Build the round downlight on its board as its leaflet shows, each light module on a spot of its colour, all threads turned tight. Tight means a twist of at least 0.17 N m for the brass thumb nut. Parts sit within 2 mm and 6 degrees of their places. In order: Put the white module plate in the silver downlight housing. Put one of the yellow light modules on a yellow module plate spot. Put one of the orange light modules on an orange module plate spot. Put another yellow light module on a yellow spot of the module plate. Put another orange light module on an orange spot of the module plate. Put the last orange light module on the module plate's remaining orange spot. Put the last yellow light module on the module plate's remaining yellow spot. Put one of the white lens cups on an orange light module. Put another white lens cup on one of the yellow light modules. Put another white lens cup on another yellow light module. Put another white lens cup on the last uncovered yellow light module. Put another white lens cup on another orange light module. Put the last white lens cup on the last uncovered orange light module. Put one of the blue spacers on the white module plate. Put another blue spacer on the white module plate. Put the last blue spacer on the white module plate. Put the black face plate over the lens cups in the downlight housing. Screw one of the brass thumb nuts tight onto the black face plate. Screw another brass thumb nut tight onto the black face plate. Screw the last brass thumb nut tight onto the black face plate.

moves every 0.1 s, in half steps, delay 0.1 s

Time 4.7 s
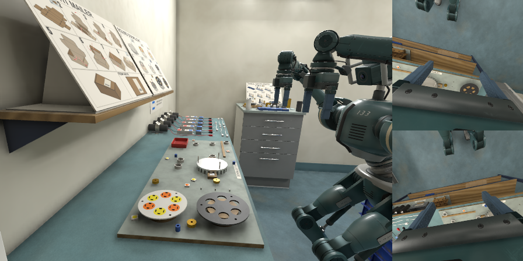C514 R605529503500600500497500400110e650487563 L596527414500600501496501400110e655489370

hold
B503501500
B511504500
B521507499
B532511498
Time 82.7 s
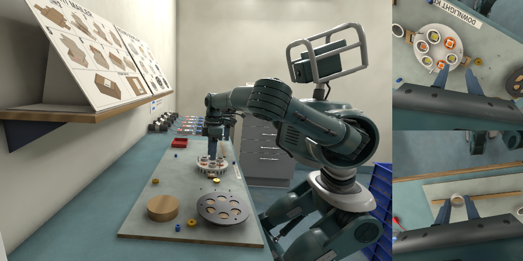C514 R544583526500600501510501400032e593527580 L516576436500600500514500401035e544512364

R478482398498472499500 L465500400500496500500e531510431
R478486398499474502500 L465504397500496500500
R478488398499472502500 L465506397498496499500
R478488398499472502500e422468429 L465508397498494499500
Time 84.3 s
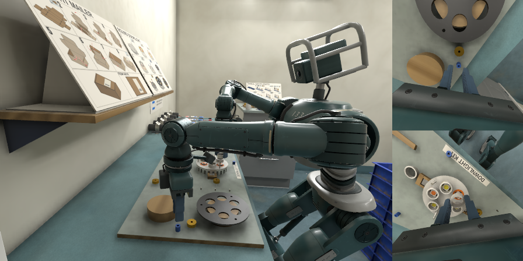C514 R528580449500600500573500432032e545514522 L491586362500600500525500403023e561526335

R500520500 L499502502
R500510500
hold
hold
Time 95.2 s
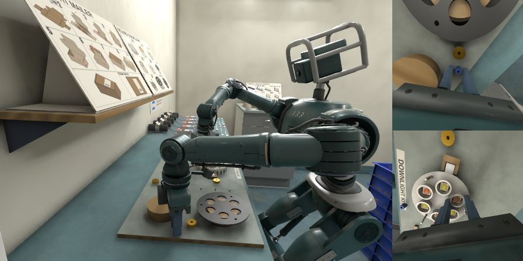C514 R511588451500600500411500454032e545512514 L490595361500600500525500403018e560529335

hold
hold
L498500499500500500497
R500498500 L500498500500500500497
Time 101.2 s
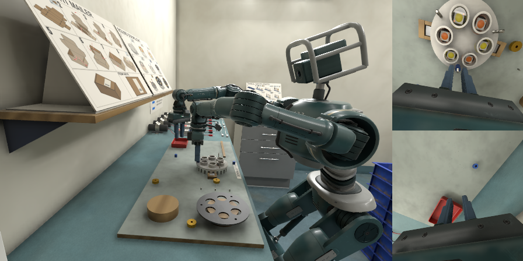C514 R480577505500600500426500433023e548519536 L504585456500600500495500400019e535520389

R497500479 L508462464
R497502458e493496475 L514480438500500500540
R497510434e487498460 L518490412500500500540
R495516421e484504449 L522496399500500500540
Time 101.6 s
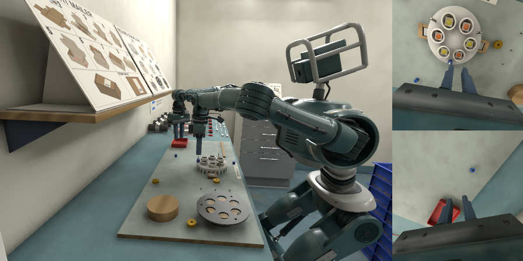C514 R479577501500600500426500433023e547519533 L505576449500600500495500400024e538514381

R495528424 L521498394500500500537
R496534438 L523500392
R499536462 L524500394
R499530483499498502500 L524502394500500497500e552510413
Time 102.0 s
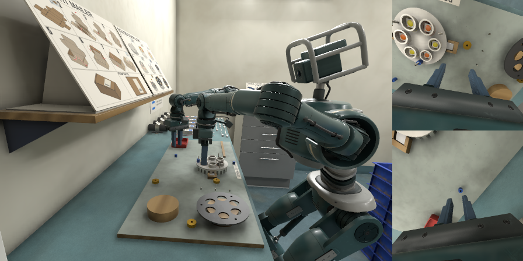C514 R479583485501600500426501433023e543522523 L510576426499600500495500400060e546514359

R500522494 L523504392e557514417
R498510499 L523504392e561518421
L523506392
R500502500 L523508395
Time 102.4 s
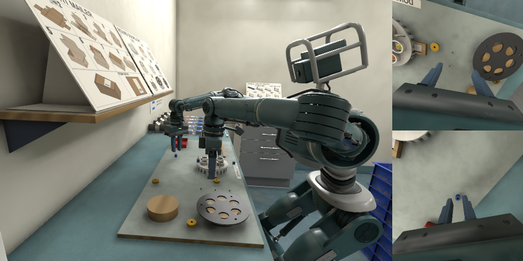C514 R478588483500600500426500432023e542524522 L515576402500600501495501400070e558518340

L521510406
L518510422
L513512442
L507512461
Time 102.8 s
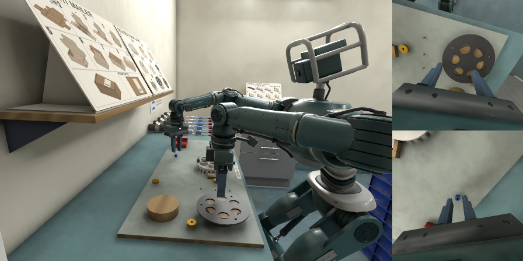C514 R478588483500600500426500432023e542524522 L520578382500600501494501400070e572525327

L503510481
L501508496
L500504500
hold
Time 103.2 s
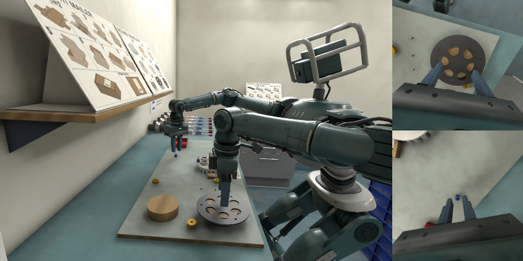C514 R478588483500600500426500432023e542524522 L521581377500600501495500400070e576527325

hold
R500516500
R502532501
R502534501
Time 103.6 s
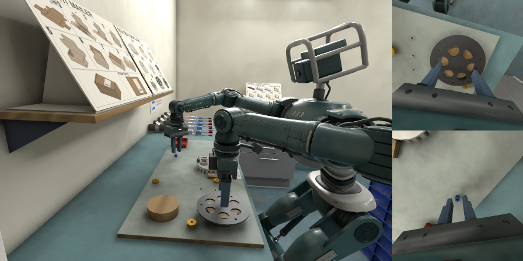C514 R478590483500600500426500432023e542525522 L521581377500600500495500400070e576527325

R500528500
R500520500
R500514500
R500506500
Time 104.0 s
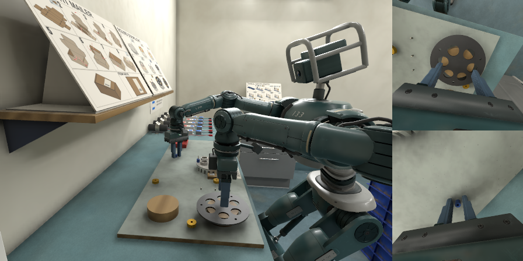C514 R479596483500600500426500432023e542528522 L521581377500600500495500400070e576527325

hold
hold
R500500500
R500496500500500500486
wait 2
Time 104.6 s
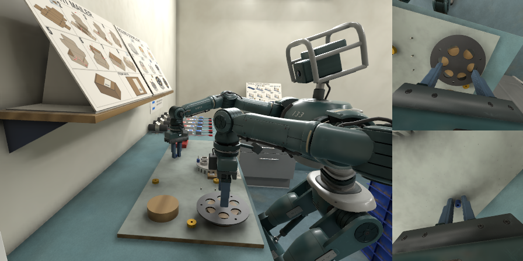C514 R478595483500600500426500432015e542528522 L521581377500600500495500400070e576527325

hold
R500496500
R503484497500502500496
R509468492500504500500
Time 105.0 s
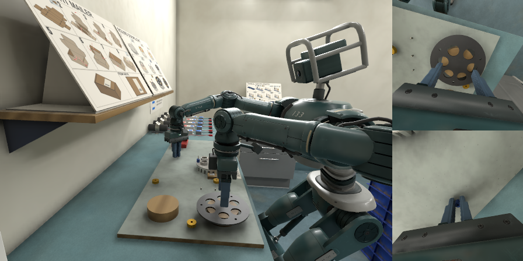C514 R479595483500600500426500432012e542527522 L521581377500600500495500400070e576527325

R527456478500506500500
R543452463500508500500
R557456447500510500500
R569460436500512500500e514454496
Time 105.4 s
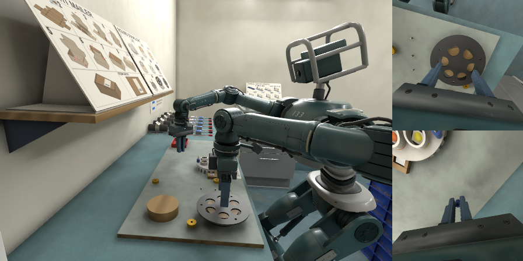C514 R486585477500600500423500436012e544521524 L521581377500600500495500400070e576527325

R575466433500512500500e515452489
R576472431500510500500
R578478430498510499500
R578482430498512499500
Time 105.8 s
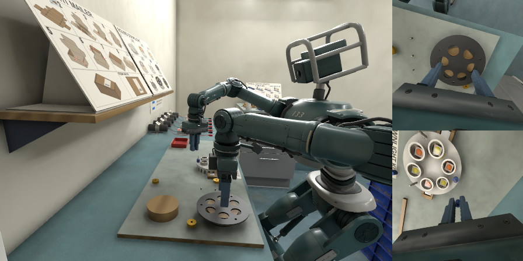C514 R502578462499600500418499443012e547511522 L521581377500600500495500400070e576527325

R578486430498512499500
R576488431498512499500
R568494440500510500500
R557498447500508500500e508480464
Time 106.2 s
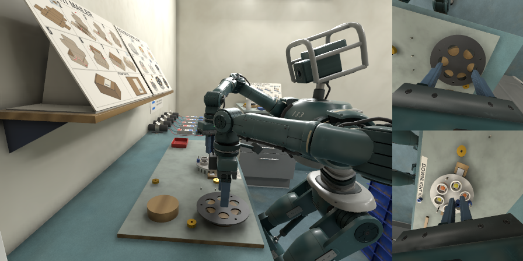C514 R519575447499600500413500451012e549505516 L521581377500600500495500400070e576527325

R541504462e505486470
R527508476500504500500
R513510488
R503508497
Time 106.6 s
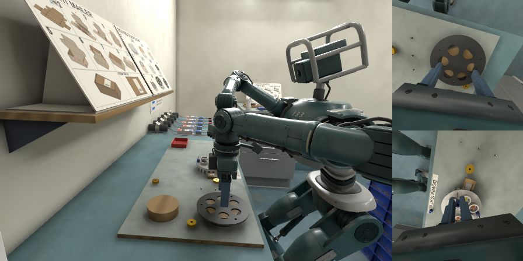C514 R527577440499600500411499454012e550502509 L521581377500600500495500400070e576527325

hold
hold
R500500500
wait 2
R500512500
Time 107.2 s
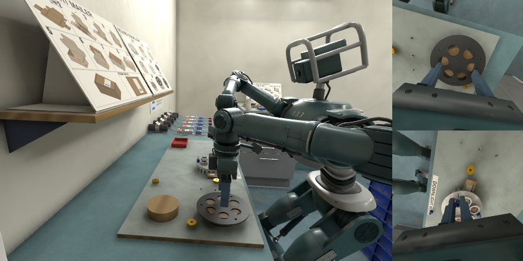C514 R527577440499600500411499454012e550503509 L521581377500600500495500400070e576527325

R500524500
R500522500
R500514500
R500510500
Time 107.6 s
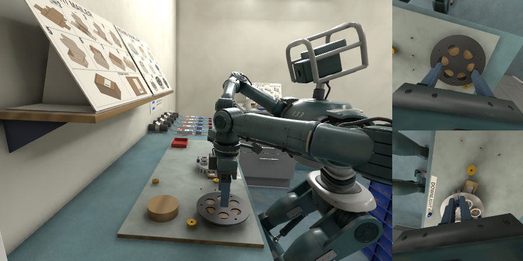C514 R527581440499600500411499454012e549504509 L521581377500600500495500400070e576527325

R500510500
hold
hold
R500500500
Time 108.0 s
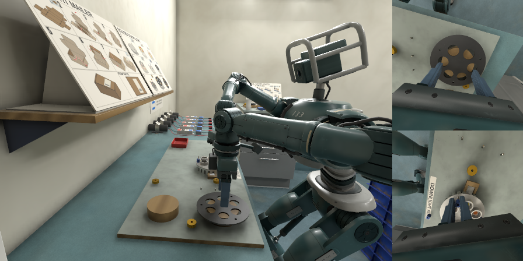C514 R527583440499600500411499454012e548505509 L521581377500600500495500400070e576527325

hold
R500502500
R500510500
R500520500
R500524500
R500524500
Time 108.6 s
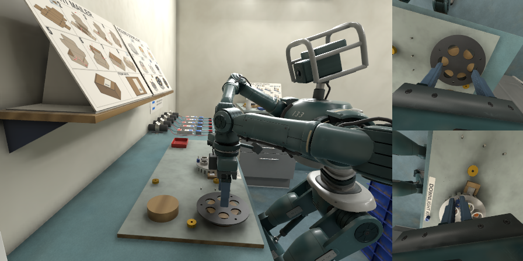C514 R527586440499600500411499454012e548506509 L521581377500600500495500400070e576527325

R500516500
R500510500498500499510
R500504500500500500506
hold
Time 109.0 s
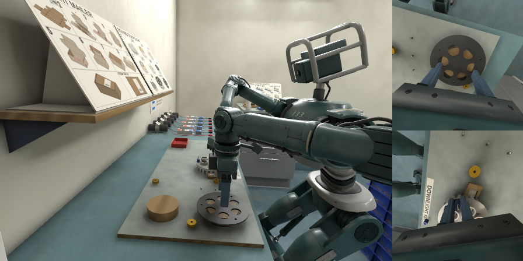C514 R528589440500600500411500454019e547508508 L521581377500600500495500400070e576527325

hold
R500498500
R500486500
R500470500
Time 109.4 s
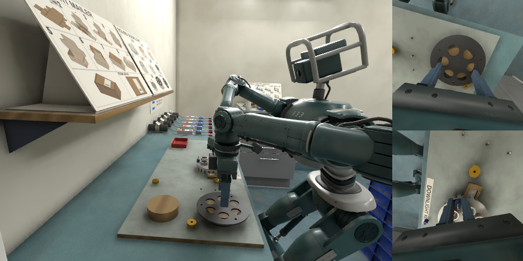C514 R528588440499600500411500454018e547508508 L521581377500600500495500400070e576527325

R500458503498502499500
R505454507498506499505
R514468520500514500500e518472519
R525482535500522500500e520470528
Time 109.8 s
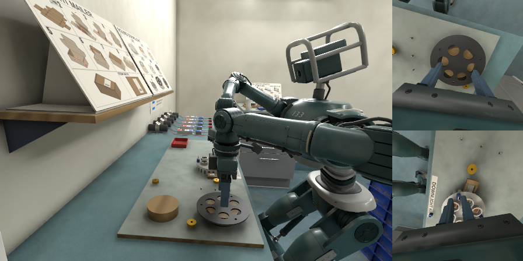C514 R528580441500600499410499457018e549505510 L521581377500600500495500400070e576527325

R533496547501528498500
R535502554500534500500
R538508557500534500500
R538510557500534500500
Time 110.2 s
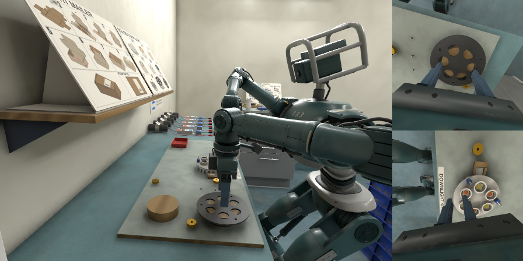C514 R535579452499600500402499478023e553499519 L521581377500600500495500400070e576527325

R536514556501534498500
R536518553501534498500e527482539
R533520547500530500500e525484532
R527522539500526500500e519490527
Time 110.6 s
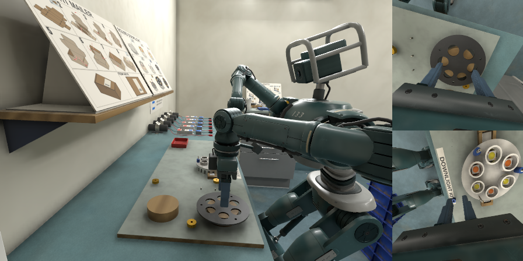C514 R543582464500600500400500504023e559495529 L521581377500600500495500400070e576527325

R517522529500520500500e510496516
R510520516500514500500e502500504
R503514505e498502499
R500510500
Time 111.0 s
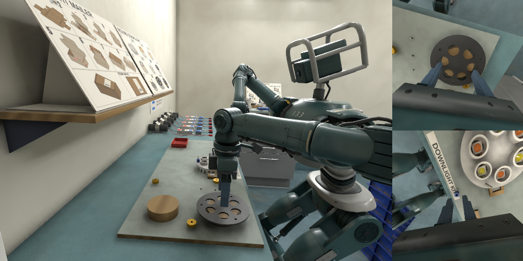C514 R546587469499600500402500518023e561493533 L521581377500600500495500400070e576527325

hold
R500500500
hold
hold
R500516500
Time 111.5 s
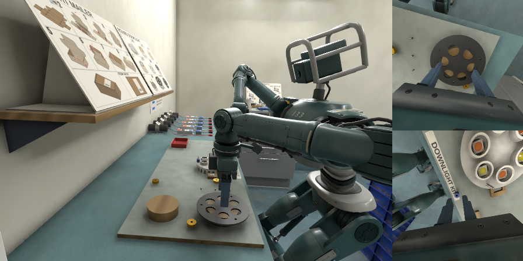C514 R546588469500600500402500517023e561494532 L521581377500600500495500400070e576527325

R502532501
R503536500
R502530501
R500520500
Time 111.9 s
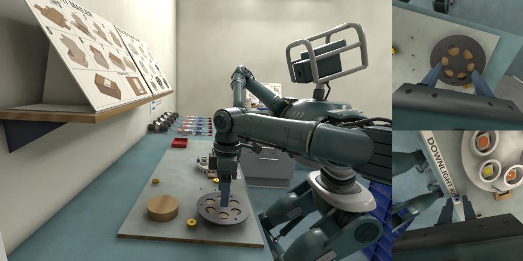C514 R547594469500600500402500517023e558496530 L521581377500600500495500400070e576527325

R500512500
R500506500
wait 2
R500500500
R500496500500502500485
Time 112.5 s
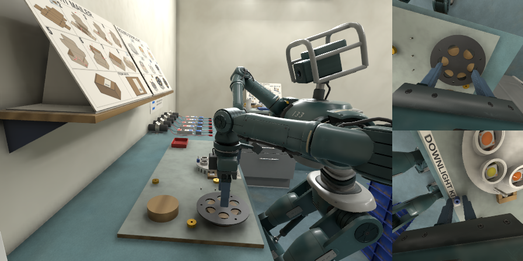C514 R547596469500600500402500517023e557497530 L521581377500600500495500400070e576527325

hold
R500498500500500500500
hold
R500498500
